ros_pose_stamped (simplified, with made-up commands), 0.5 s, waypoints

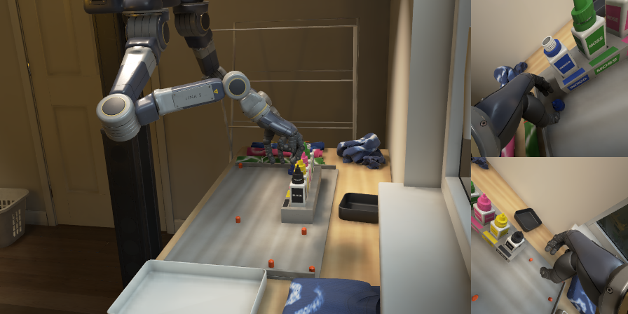R 463 -299 226, 0 0 -100, 97 26 0, 37, tips 15 21 124, 24 72 125, 6 73 125, -10 40 66, -21 39 59. L 429 162 59, 0 0 -100, -100 0 0, 47, tips 15 -16 124, 24 -78 125, 7 -78 125, -10 -40 66, -22 -39 60. Base. Camera 652 -1601 674, -22 92 -32, 97 22 -5
right_pose: {position: {x: 0.4631, y: -0.2995, z: 0.2262}, orientation: {x: -0.610, y: -0.793, z: 0.000, w: 0.001}}
right_gripper: {position: 0.0366}
right_thumb: {thumb_x: 0.0147, thumb_y: 0.0210, thumb_z: 0.1243}
right_index: {index_x: 0.0242, index_y: 0.0724, index_z: 0.1250}
right_middle: {middle_x: 0.0059, middle_y: 0.0728, middle_z: 0.1254}
right_ring: {ring_x: -0.0097, ring_y: 0.0402, ring_z: 0.0661}
right_little: {little_x: -0.0215, little_y: 0.0387, little_z: 0.0595}
left_pose: {position: {x: 0.4294, y: 0.1618, z: 0.0595}, orientation: {x: -0.707, y: 0.708, z: 0.003, w: 0.000}}
left_gripper: {position: 0.0469}
left_thumb: {thumb_x: 0.0150, thumb_y: -0.0156, thumb_z: 0.1244}
left_index: {index_x: 0.0235, index_y: -0.0776, index_z: 0.1254}
left_middle: {middle_x: 0.0066, middle_y: -0.0776, middle_z: 0.1251}
left_ring: {ring_x: -0.0098, ring_y: -0.0401, ring_z: 0.0661}
left_little: {little_x: -0.0215, little_y: -0.0394, little_z: 0.0597}
base: {forward: 0.0000, left: 0.0000, turn_left: 0.000}

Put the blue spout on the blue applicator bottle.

right_pose: {position: {x: 0.4638, y: -0.2978, z: 0.2259}, orientation: {x: -0.610, y: -0.793, z: 0.000, w: 0.001}}
right_gripper: {position: 0.0367}
right_thumb: {thumb_x: 0.0146, thumb_y: 0.0212, thumb_z: 0.1243}
right_index: {index_x: 0.0242, index_y: 0.0723, index_z: 0.1250}
right_middle: {middle_x: 0.0059, middle_y: 0.0735, middle_z: 0.1254}
right_ring: {ring_x: -0.0098, ring_y: 0.0403, ring_z: 0.0656}
right_little: {little_x: -0.0213, little_y: 0.0387, little_z: 0.0596}
left_pose: {position: {x: 0.4299, y: 0.1635, z: 0.0558}, orientation: {x: -0.707, y: 0.708, z: 0.002, w: 0.001}}
left_gripper: {position: 0.0420}
left_thumb: {thumb_x: 0.0149, thumb_y: -0.0191, thumb_z: 0.1244}
left_index: {index_x: 0.0236, index_y: -0.0741, index_z: 0.1254}
left_middle: {middle_x: 0.0066, middle_y: -0.0746, middle_z: 0.1251}
left_ring: {ring_x: -0.0099, ring_y: -0.0400, ring_z: 0.0665}
left_little: {little_x: -0.0216, little_y: -0.0394, little_z: 0.0590}
